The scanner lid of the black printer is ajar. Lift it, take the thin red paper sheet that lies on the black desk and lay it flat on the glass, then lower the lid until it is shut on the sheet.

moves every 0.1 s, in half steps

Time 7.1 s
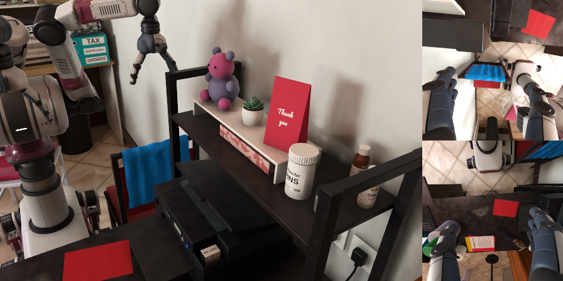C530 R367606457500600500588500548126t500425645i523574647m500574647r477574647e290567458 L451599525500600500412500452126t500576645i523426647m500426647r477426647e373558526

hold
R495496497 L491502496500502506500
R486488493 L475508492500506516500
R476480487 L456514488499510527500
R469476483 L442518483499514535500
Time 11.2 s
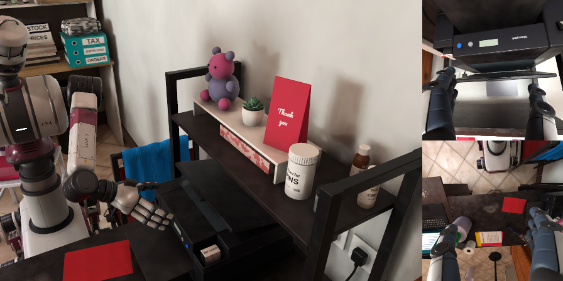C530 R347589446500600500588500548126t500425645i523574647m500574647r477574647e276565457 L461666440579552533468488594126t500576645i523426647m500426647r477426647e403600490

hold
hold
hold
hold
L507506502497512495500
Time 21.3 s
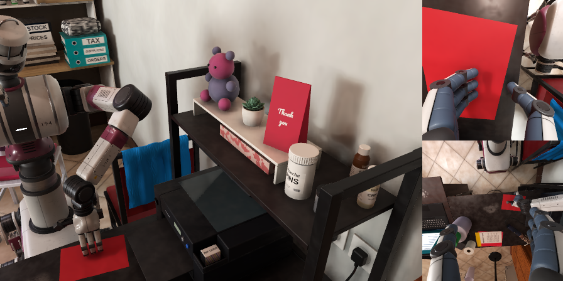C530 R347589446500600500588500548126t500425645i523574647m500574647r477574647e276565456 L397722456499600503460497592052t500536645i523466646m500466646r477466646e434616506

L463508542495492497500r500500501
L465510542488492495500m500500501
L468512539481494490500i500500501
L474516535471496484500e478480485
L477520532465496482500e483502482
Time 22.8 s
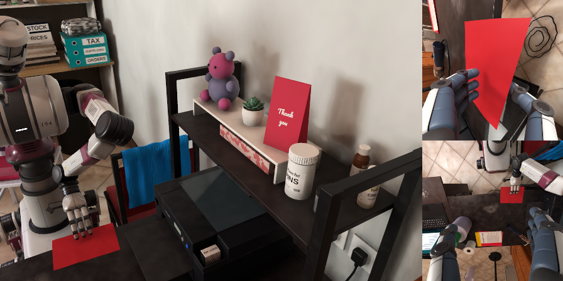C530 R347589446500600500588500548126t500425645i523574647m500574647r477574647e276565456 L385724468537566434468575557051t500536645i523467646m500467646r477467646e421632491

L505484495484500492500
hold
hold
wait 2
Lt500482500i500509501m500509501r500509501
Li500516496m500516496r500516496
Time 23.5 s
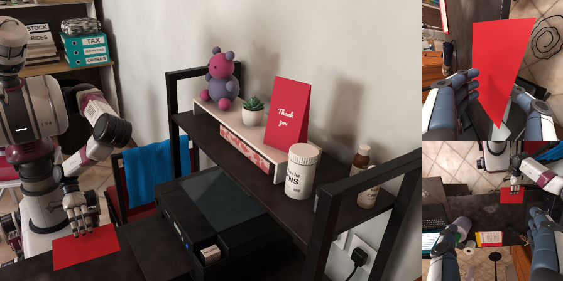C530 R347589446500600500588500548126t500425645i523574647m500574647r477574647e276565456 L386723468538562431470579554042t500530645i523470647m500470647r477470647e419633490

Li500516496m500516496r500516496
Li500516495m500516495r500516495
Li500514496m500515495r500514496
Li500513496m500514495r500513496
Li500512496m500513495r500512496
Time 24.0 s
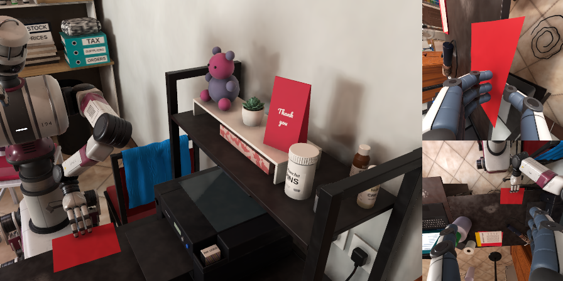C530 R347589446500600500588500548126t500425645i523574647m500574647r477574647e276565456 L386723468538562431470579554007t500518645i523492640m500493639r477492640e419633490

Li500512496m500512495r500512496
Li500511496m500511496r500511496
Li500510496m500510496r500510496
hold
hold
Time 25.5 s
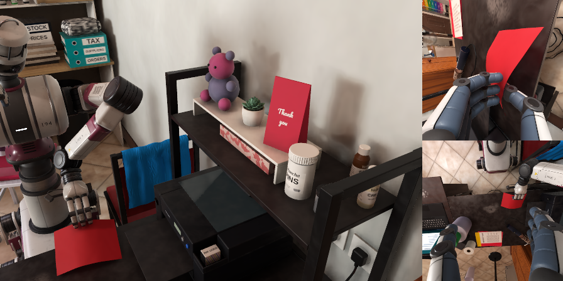C530 R347589446500600500588500548126t500425645i523574647m500574647r477574647e276565456 L394701456532565431473576559000t500519645i523507635m500505635r477507635e428608503

L539436443504510501500e517424562
L540436445503508503500e511432559
L543436448503506503500
L547434457505498503500
L552430469504488501500
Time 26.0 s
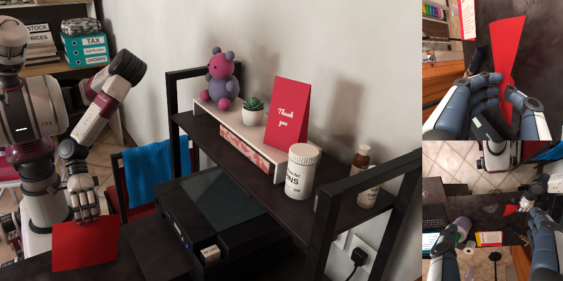C530 R347589446500600500588500548126t500425645i523574647m500574647r477574647e276565456 L406684442529568433473573563000t500519645i523507635m500505635r477507635e431590518

L562424485502472501500
L570420501500458500500
L577418510500450500500
L580418513500444498500
L582418515500442498500
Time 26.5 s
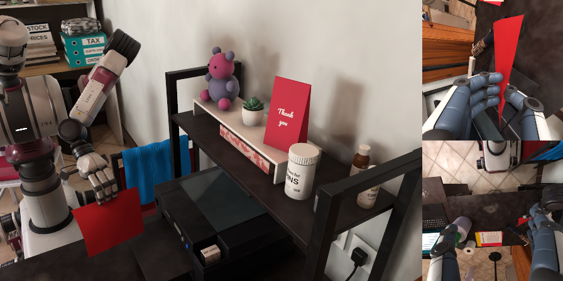C530 R347589446500600500588500548126t500425645i523574647m500574647r477574647e276565456 L425663444553568449450573547000t500519645i523507635m500505635r477507635e426576528

L580422515501442498500
L578432516501442498500
L576448516501440496500
L574468517500440492500e479504466
L570486518501442489500e482514453
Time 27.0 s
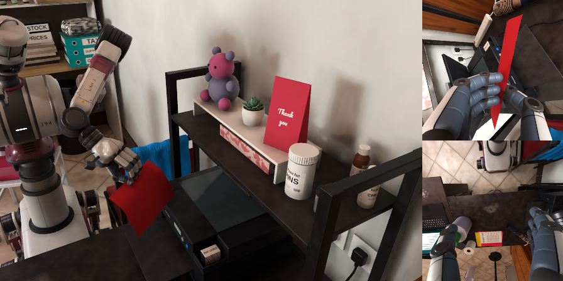C530 R347589446500600500588500548126t500425645i523574647m500574647r477574647e276565456 L446649449573567483435575516000t500519645i523507635m500505635r477507635e419572528

L568500518503442487500e485522446
R500500500 L566504517503444487500e485530440
L565508515501444487500e489538439
L568508516501444487500e494544442
L566506517501446487500e499550445
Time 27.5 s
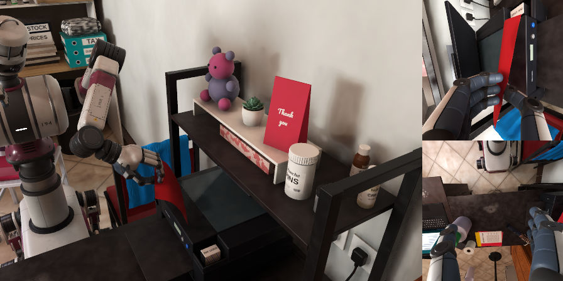C530 R347589446500600500588500548126t500425645i523574647m500574647r477574647e276565456 L462650453578560520442580488000t500519645i523507635m500506635r477507635e417580513

L562506516501450487500e504556450
L550506512501458489500
L539506509502468491500
L522502505500482494500
hold
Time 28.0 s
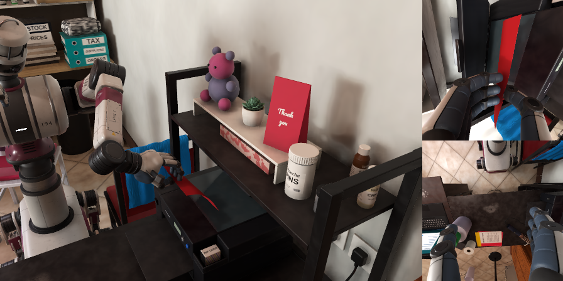C530 R347589446500600500588500548126t500425645i523574647m500574647r477574647e276565456 L474651457571553547456585471000t500519645i523507635m500506635r477507635e417592503

L500498502
hold
hold
hold
hold
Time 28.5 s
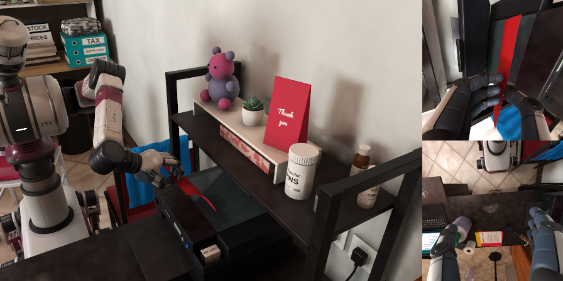C530 R347589446500600500588500548126t500425645i523574647m500574647r477574647e276565456 L474651457571553546456585471000t500519645i523507635m500506635r477507635e417592503

hold
hold
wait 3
L513506503500498502500
L526514506499496502500
L537524509499496502500
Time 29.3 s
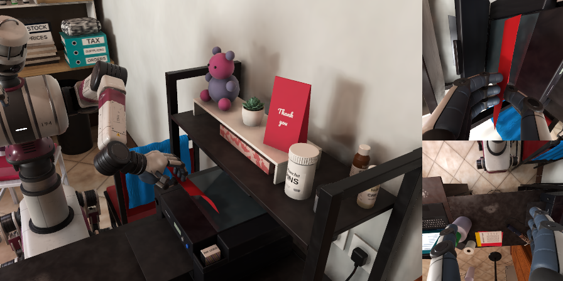C530 R347589446500600500588500548126t500425645i523574647m500574647r477574647e276565456 L477653458570554547455584470000t500519645i523507635m500506635r477507635e419594503

L540528513497498503500
L538536513497498505500
L534542512497498505500
L529550509497498505500e526530504
L525554510
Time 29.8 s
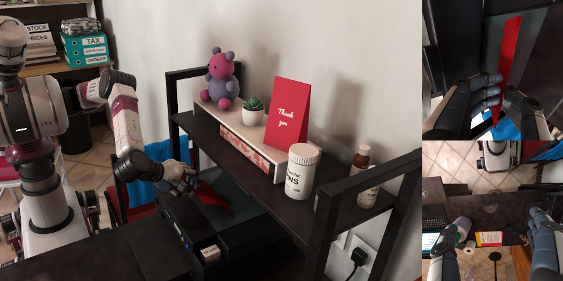C530 R347589446500600500588500548126t500425645i523574647m500574647r477574647e276565456 L486664461566558547453582467000t500519645i523507635m500506635r477507635e424600504

L524552515497500503500
L527546516495500505500
L532538519
L536532520497500505500
L538522519
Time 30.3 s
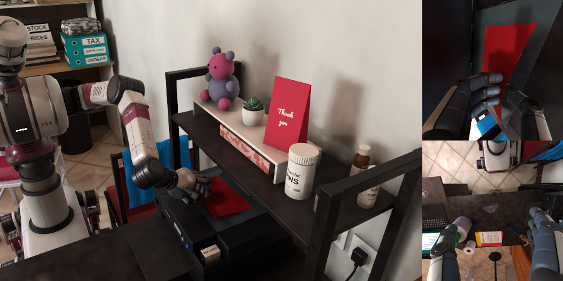C530 R347589446500600500588500548126t500425645i523574647m500574647r477574647e276565456 L494675465564562546450579464000t500519645i523507635m500506635r477507635e430605506

L536516520497502503500
L534510520497502503500
L532508519e521508519
L529506516499500502500
L521504511
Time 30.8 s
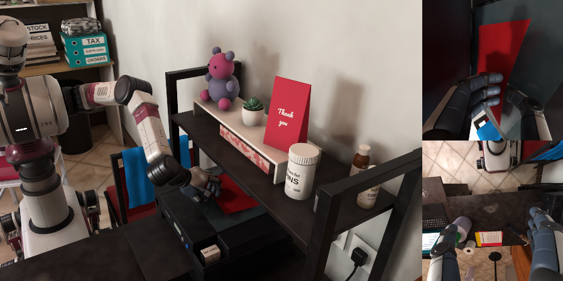C530 R347589446500600500588500548126t500425645i523574647m500574647r477574647e276565456 L502677470563564544448577463000t500520645i523507635m500506635r477507635e435608510

L512500505
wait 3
L500500500
hold
Lt500508500
hold
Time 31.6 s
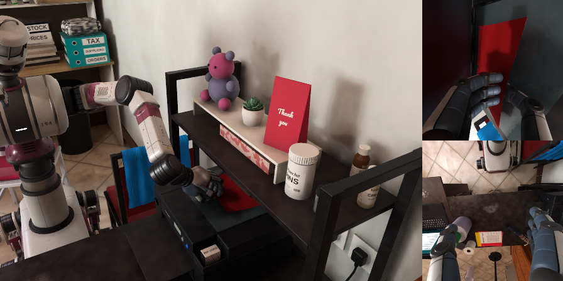C530 R347589446500600500588500548126t500425645i523574647m500574647r477574647e276565456 L503677470563564544448577463000t500522645i523507635m500507634r477507635e435608510

hold
Lm500501499
hold
hold
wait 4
L486496493t500501500i500471512m500473513r500471512
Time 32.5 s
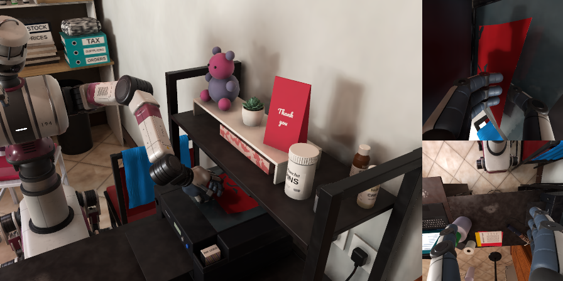C530 R347589446500600500588500548126t500425645i523574647m500574647r477574647e276565456 L503677470563564544448577463002t500527645i523507635m500508633r477507635e435608510

L471492483502502501500t500509499i500464512m500458513r500464512
L452484473507510502500t500518499i500459510m500453510r500459510
L436480466511518503500t500525500i500464504m500464505r500465504
L424474461519528503500t500528500i500468501m500468501r500468501e468466485
L420470458526538504500t500530500i500469500m500468500r500469500e466464488
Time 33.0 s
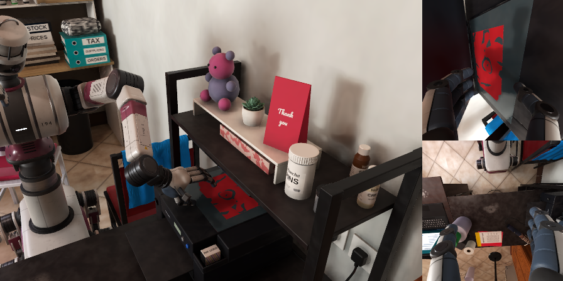C530 R347589446500600500588500548126t500425645i523574647m500574647r477574647e276565456 L488672462568561540441579481085t500553646i523452648m500450648r477452648e429602507

L425468463533544502500t500526499i500473499m500471499r500473499
L436464473541544498500t500519499r500482499
L455462486548544492500t500509499i500489499r500489499
L470462495551544489500t500504500i500494499r500494499
L478462501552544487500t500502500e469468499
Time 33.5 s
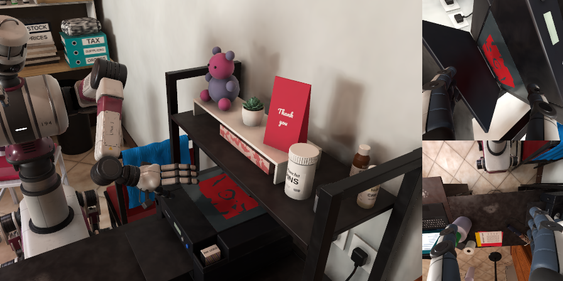C530 R347589446500600500588500548126t500425645i523574647m500574647r477574647e276565456 L475662457586542530449578537126t500575645i523427647m500426647r477427647e418592504

L481460505554544485500
L483460506554544485500r500499500
L485462508554544485500
L485460506554544485500
L483458508554544485500e471456524
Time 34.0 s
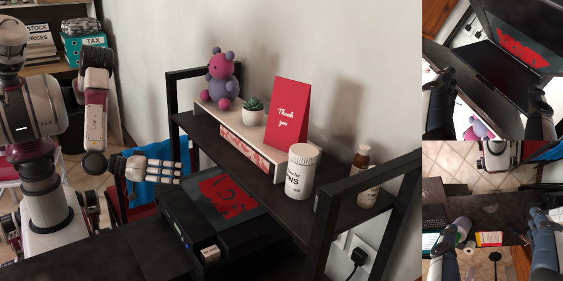C530 R347589446500600500588500548126t500425645i523574647m500574647r477574647e276565456 L471651458598519506485551584126t500576645i523426647m500426647r477426647e410581507

L483458508554544485500e473452533
L485460508554544485500e472452538
L490460509552542485500
L496462509548540486500
L509468512538532488500
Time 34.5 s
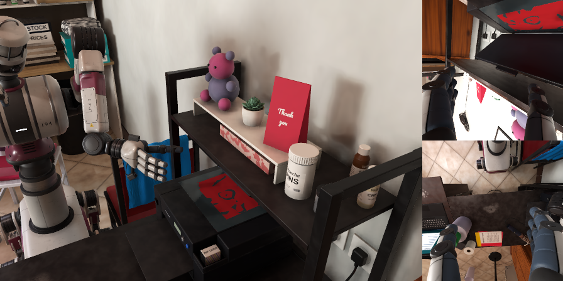C530 R347589446500600500588500548126t500425645i523574647m500574647r477574647e276565456 L468640460596510474525507596126t500576645i523426647m500426647r477426647e403569517

L526480514527522493500
L545490516516512496500
L558496518508506498500
L563498519
L561498520
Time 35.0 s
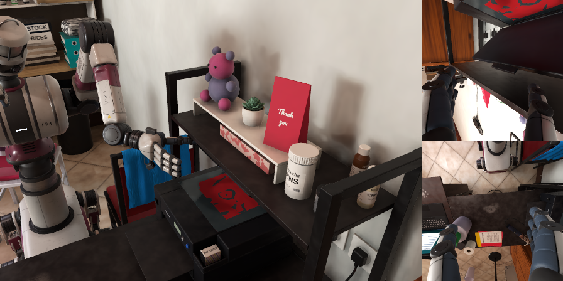C530 R347589446500600500588500548126t500425645i523574647m500574647r477574647e276565456 L481638464594510467533496594126t500576645i523426647m500426647r477426647e407567524

L551500516
L540500511
L522500507
hold
hold
L500500500
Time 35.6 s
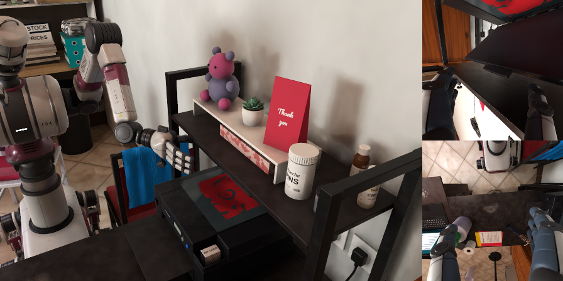C530 R347589446500600500588500548126t500425645i523574647m500574647r477574647e276565456 L488638466594510467533496594126t500576645i523426647m500426647r477426647e412568527

L500502500
L500508498
L495518497
L493528496499500502500
L490534494
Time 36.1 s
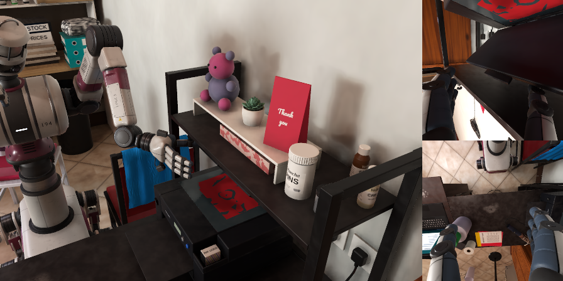C530 R347589446500600500588500548126t500425645i523574647m500574647r477574647e276565456 L488642465594511467533497594126t500576645i523426647m500426647r477426647e413569525

L485540491497500505500
L481546488496500509500
L476552485495498514500e517522484
L475556483491498515500t500500499
L473556482490498517500
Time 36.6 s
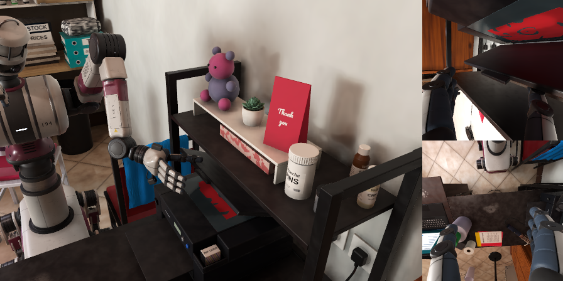C530 R348589446500600500588500548126t500425645i523574647m500574647r477574647e276565456 L481655462593518468532504595126t500575645i523426647m500426647r477426647e416575520

L473554484492498516500
L476554485492498516500
L483556488494498516500
L487552491493498514500
L490546492493498512500
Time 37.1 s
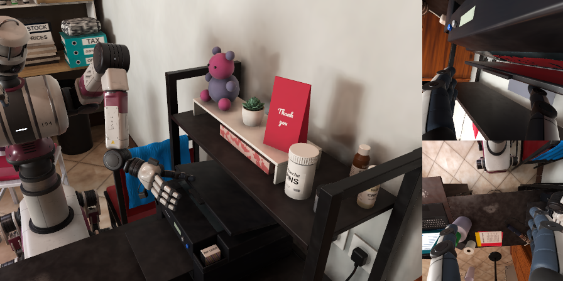C530 R347589446500600500588500548126t500425645i523574647m500574647r477574647e276565456 L476669459590529469528515595126t500576644i523426647m500426647r477426647e420581515

L493540496494498510500
L497532497496498509500
L500526498
L498524499497500505500
L498522499498500507500t500500501
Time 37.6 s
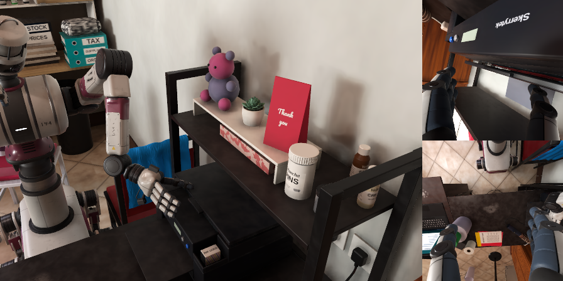C530 R347589446500600500588500548126t500425645i523574647m500574647r477574647e276565456 L476675458589532469527517595126t500576644i523426647m500426647r477426647e422586512

L500522498
hold
hold
hold
L495498497
L488486495
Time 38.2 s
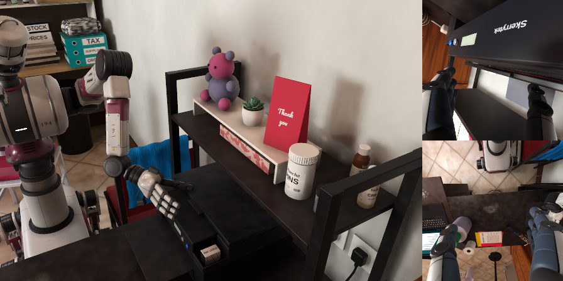C530 R347590446500600500588500548126t500425645i523574647m500574647r477574647e276565456 L475676458589534470526516595126t500576645i523426647m500426647r477426647e422586512

L479470491
L467456490
L451454485
L439458480e465472500
L433464478e462476495
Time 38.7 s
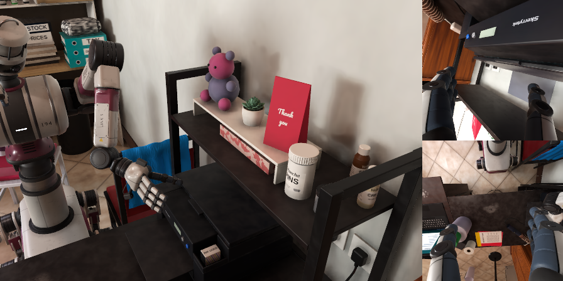C530 R347589446500600500588500548126t500425645i523574647m500574647r477574647e276565456 L465667454589534469526519595126t500576645i523426647m500426647r477426647e415579514

L431466478e459478494
L438474482
L453480485
L475488492
hold
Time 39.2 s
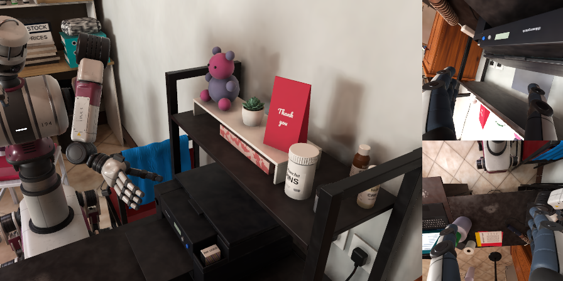C530 R347589446500600500588500548126t500425645i523574647m500574647r477574647e276565456 L451660450589534469526519595126t500576645i523426647m500426647r477426647e407574513

hold
hold
hold
hold
hold
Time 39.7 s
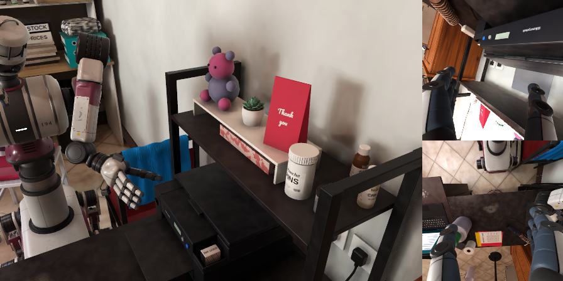C530 R347589446500600500588500548126t500425645i523574647m500574647r477574647e276565456 L451660450589534469526519595126t500576645i523426647m500426647r477426647e407574513

hold
hold
hold
hold
hold
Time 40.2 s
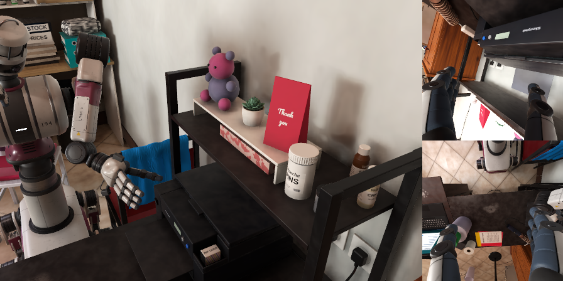C530 R347589446500600500588500548126t500425645i523574647m500574647r477574647e276565456 L451660450589534469526519595126t500576645i523426647m500426647r477426647e407574513

done
